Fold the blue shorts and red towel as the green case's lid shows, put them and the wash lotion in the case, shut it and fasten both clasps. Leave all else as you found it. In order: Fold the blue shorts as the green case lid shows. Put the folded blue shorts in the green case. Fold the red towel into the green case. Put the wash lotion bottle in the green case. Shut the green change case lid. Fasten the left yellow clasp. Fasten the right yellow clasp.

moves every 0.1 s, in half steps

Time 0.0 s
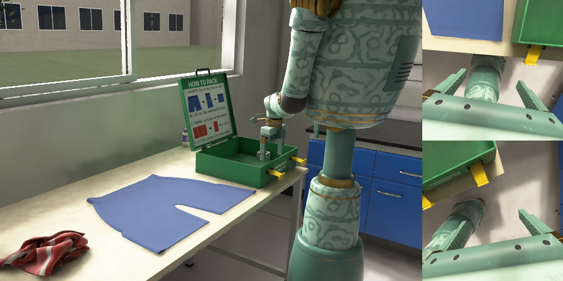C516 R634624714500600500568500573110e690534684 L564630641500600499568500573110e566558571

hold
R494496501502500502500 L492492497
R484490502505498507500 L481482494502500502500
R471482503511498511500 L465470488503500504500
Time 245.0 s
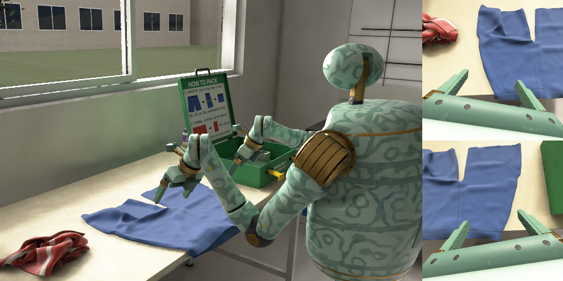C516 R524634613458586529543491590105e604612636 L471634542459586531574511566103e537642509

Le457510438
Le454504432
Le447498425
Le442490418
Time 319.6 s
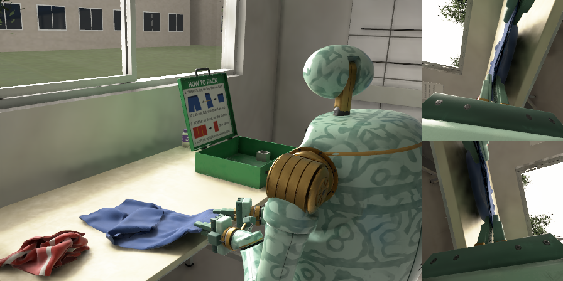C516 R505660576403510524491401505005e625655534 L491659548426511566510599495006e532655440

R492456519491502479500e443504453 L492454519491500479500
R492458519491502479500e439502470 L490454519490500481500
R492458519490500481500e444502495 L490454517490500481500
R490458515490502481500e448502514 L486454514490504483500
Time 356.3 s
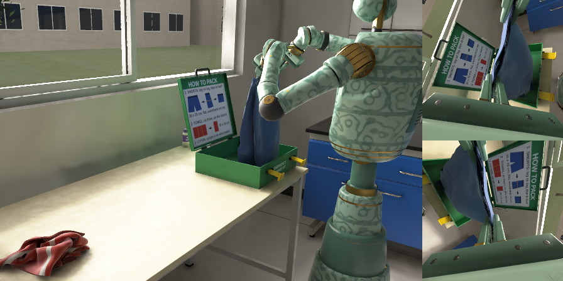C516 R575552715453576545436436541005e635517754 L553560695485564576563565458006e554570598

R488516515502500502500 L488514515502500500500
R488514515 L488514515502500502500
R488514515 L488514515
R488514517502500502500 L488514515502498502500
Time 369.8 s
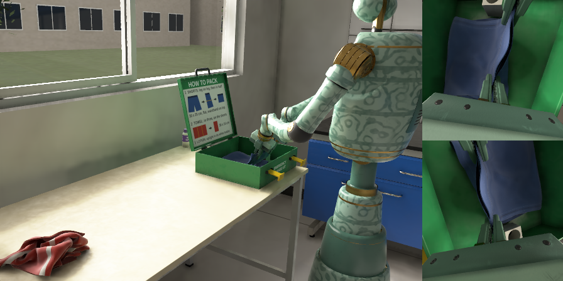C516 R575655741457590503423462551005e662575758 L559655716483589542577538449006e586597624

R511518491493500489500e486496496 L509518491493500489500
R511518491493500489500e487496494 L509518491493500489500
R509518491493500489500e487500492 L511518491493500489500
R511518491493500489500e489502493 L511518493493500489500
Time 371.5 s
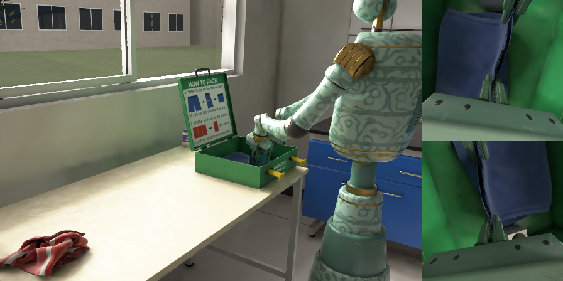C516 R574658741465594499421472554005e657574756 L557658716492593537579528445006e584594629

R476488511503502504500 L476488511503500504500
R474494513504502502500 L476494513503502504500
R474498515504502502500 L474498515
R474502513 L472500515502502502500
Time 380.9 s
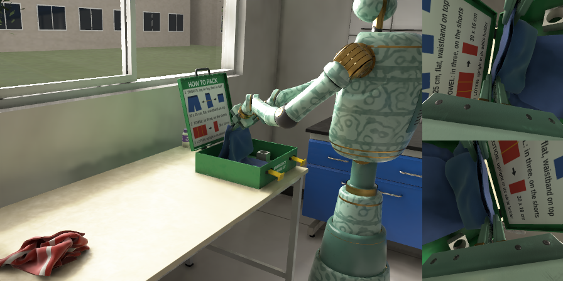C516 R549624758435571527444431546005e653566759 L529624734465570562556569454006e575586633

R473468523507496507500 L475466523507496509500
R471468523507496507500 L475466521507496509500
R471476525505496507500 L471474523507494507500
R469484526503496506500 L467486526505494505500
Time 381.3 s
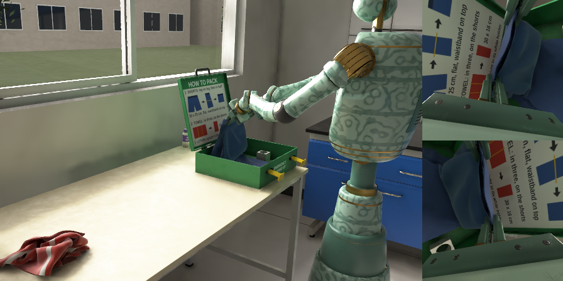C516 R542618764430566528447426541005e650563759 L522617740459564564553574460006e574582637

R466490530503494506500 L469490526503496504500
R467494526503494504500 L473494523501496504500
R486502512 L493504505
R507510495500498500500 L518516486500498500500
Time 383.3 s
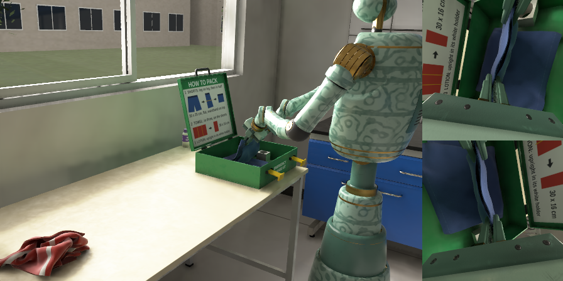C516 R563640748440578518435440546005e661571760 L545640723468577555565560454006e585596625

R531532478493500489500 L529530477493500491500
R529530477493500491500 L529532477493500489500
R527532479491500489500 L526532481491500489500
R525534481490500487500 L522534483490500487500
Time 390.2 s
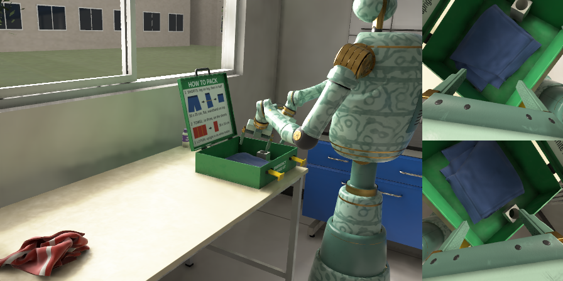C516 R582634743459591505457476587110e670566768 L552636700486590541596522484110e590601614

R503456504491532505500 L481454475507470493500e515506496
R504458497489532505500 L487454474505470491500
R506458497489532505500 L491454475505470491500
R506460497489532505500 L491454475505470491500
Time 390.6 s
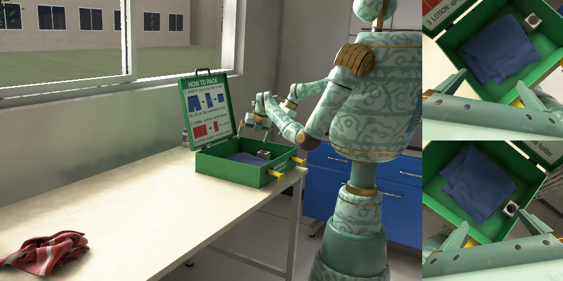C516 R583625743457590508480482596110e672564769 L549626695483589543598516507110e593602613

R505458495490532503500 L489452474507468491500
R503460494490532503500 L491454477507470491500
R502468496492526503500 L492464481505476493500
R502476498494518503500 L496474485503482494500
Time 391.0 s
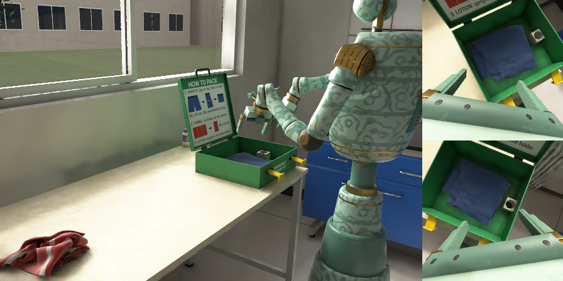C516 R584617742457589511501488599110e672562770 L547618690479588543596510526110e595603615

R502486500496510501500 L497486494
R502496500 L498496498
hold
hold
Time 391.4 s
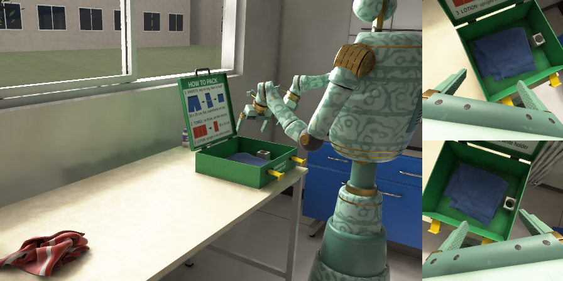C516 R584615742456589511507491599110e672562770 L546615689479588542594508532110e596603616

B500501500
B500504500
B501508500
B502513500
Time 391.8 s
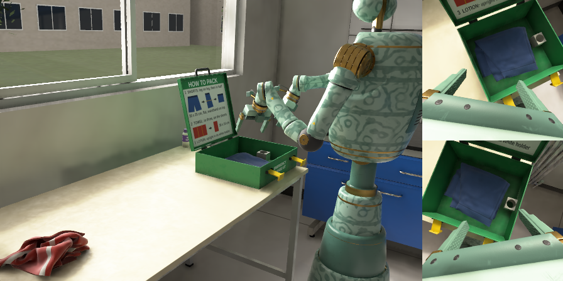C516 R583615741456589511507491599110e671562769 L545615688478588542594508532110e594603614

B502518500
B503522500
B503526500
B503530499
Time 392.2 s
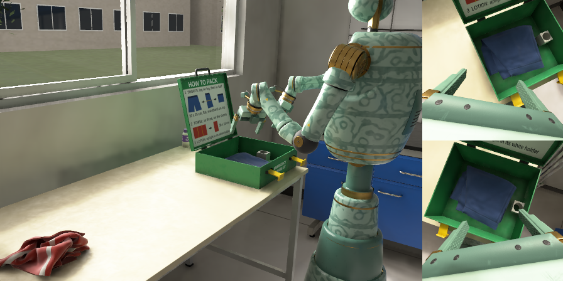C516 R576615733456589511507491599110e665562762 L538615680478588542594508532110e588603608

B504534499
B505538500
B505542500
B505546499
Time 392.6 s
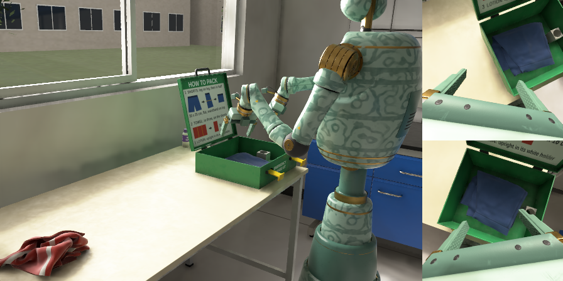C516 R566615723456589511507491599110e654562750 L528615670479588542595508532110e577603596

B506549499
B506551500
B506554500
B507557499
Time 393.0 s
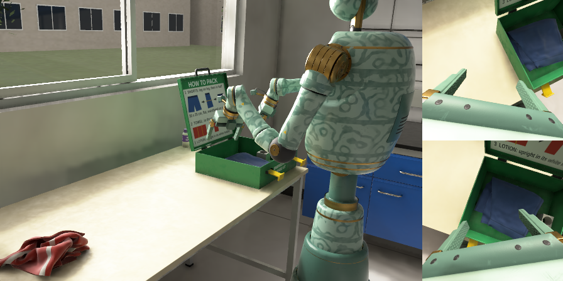C516 R552615706456589511507491599110e640562734 L514615653479588542595508532110e563603580

B508560499
B507561499
B507563499
B508564500
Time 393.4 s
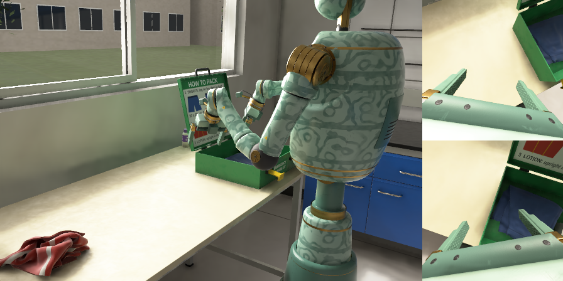C516 R532615685456589512507491599110e622562715 L493615632479588542595508531110e545603561

B508565500
B508566499
B508567499
B508567499
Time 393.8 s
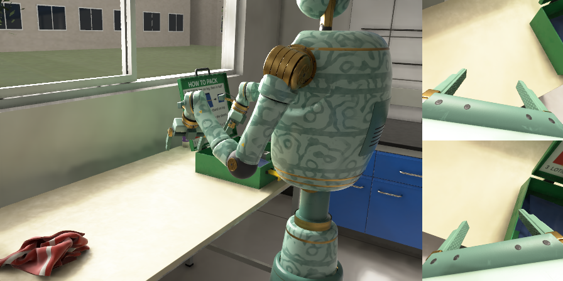C516 R513615664457589512508491599110e603562694 L474615611479588542595508531110e525603540

B508566499
B508566500
B507565500
B507564499
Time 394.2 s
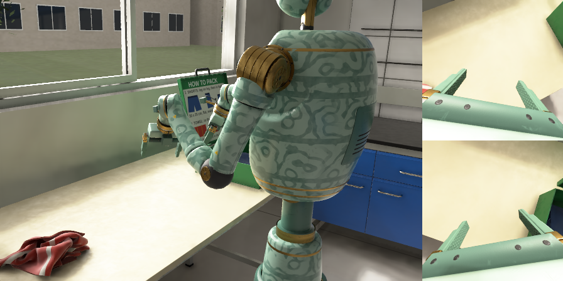C516 R493615643457589512508491599110e584562673 L455615590479588543595508531110e506603519

B508563499
B508561499
B507558500
B506556500
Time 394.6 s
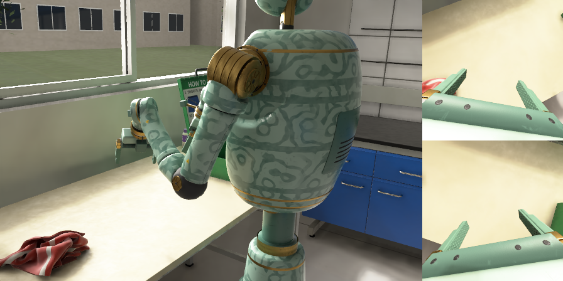C516 R476615624457589512508491599110e566562654 L437615572479588543595508531110e488603500

B506554499
B506551499
B506548500
B505545500
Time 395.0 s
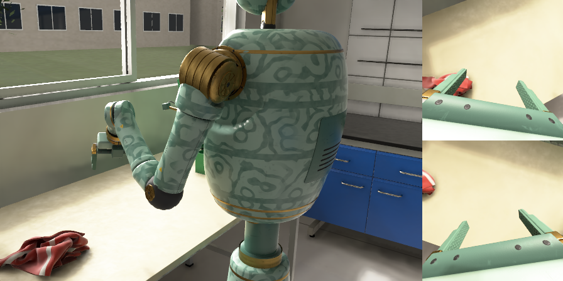C516 R463615610457589512508491599110e551562637 L424615558479588543595508531110e473603484

B505541499
B505537499
B504534500
B503530500
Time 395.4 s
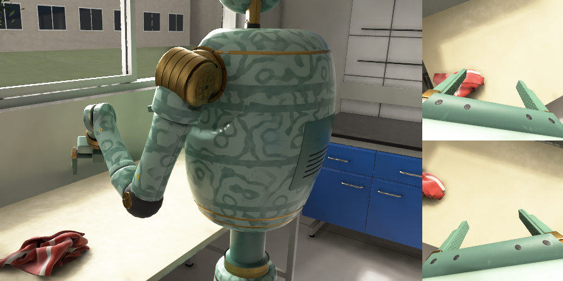C516 R452615598457589512508491599110e540562625 L413615546479588543595508530110e461603472

B503525500
B503521500
B502517500
B501512500
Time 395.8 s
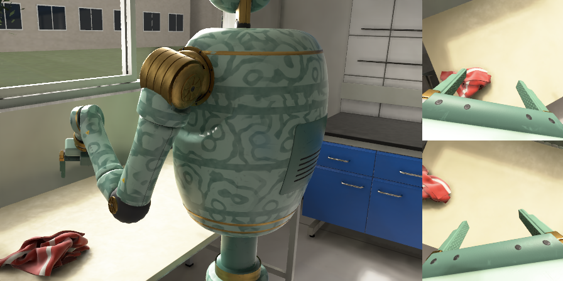C516 R445615592457589512508491599110e534562618 L407615539479588543595508530110e455603465

B501507500
hold
hold
hold
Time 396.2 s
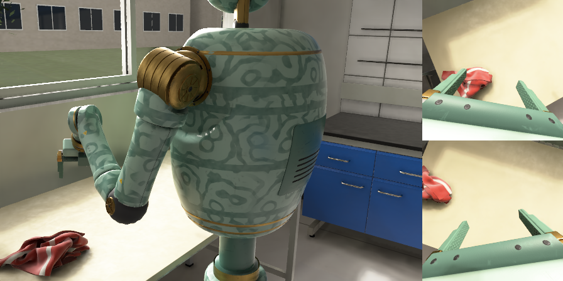C516 R444615590457589512508491599110e533562617 L405615538479588543595508530110e454603464

hold
L500498498
hold
hold
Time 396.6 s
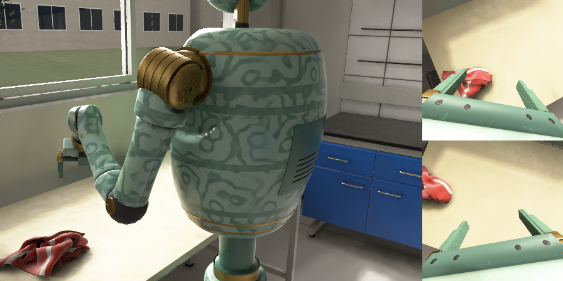C516 R444615590457589512508491599110e533562617 L405615538479588543595508531110e454603464

hold
R500504500 L500504500
R500516498e502530496 L500518498e487516490
R500534498e503556494 L500536498e478532483
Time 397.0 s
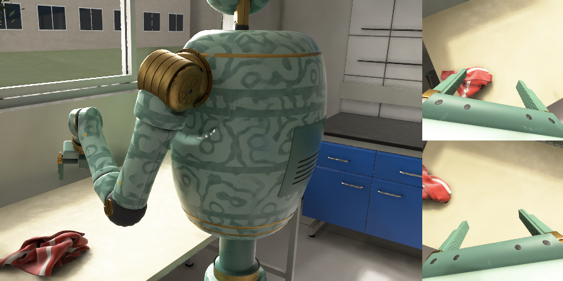C516 R445618590457589512508491599110e533564617 L406618538479588542595508531110e453604463

R500548500e503566494 L500548500e476542481
R498554500e503564494 L500552502e475538477
R500550500e503560494 L500548500e474536479
R502542500e502556496 L502542498e476534481
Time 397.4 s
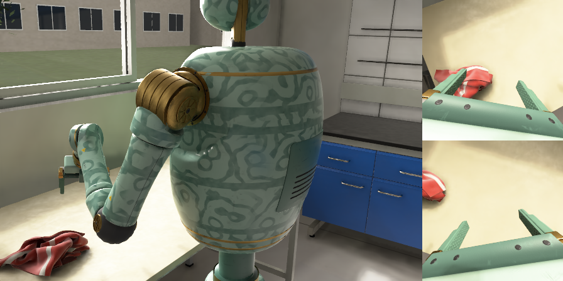C516 R444629591457589512508491599110e534578616 L405629538479588542595508531110e448612458

R502534498e500552498 L502534498e472532482
R500522498e498544502 L500522500e464526483
R498506500e498524500 Le469508488
hold
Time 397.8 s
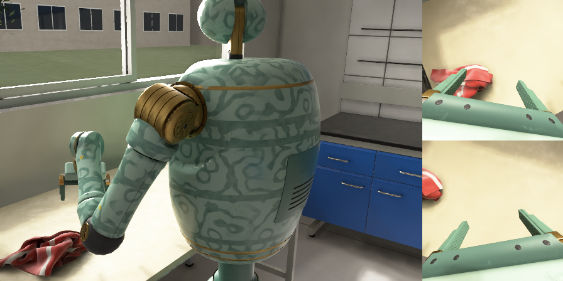C516 R444633591457589512508491599110e534587616 L405633538479588543595508531110e441617455

hold
hold
hold
R500500500 B499502500
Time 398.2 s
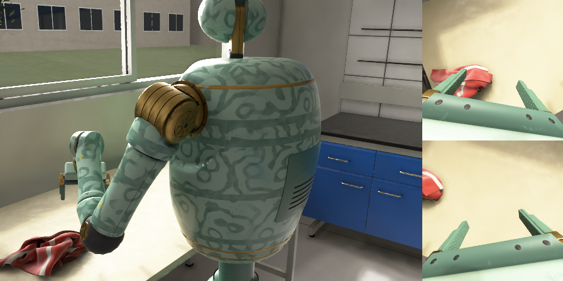C516 R444633590457589512508491599110e534587615 L405633538479588543595508531110e441617455

B496506500
B491513501
B485520501
L501498494 B481526501
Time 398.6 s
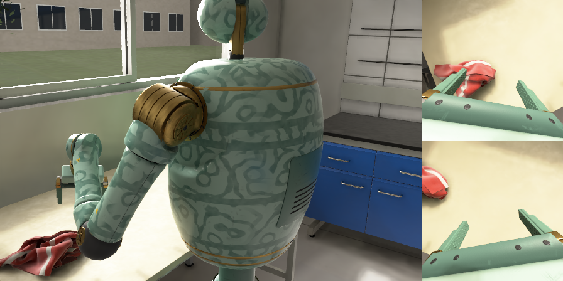C516 R444633582457589512508491599110e533587609 L405633530479588542595508531110e441617448

B477532501
B475535502
B473537502
B473538502
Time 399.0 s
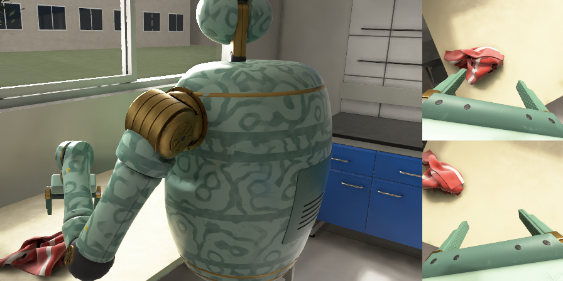C516 R443633566457589512508491599110e533587591 L405633513479588542595508531110e441617430

B473538501
B475535501
B478530501
B482525501
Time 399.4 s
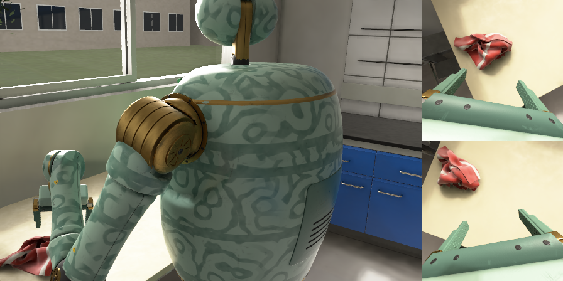C516 R443633545457589512507491599110e532587573 L405633492479588543595508532110e441617412

B487519501
B492511501
L500500502
hold
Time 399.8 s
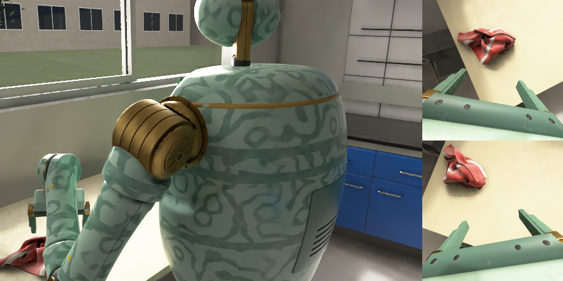C516 R443633540457589512507490599110e532587567 L405633487479588543595508532110e441617405

hold
hold
hold
hold
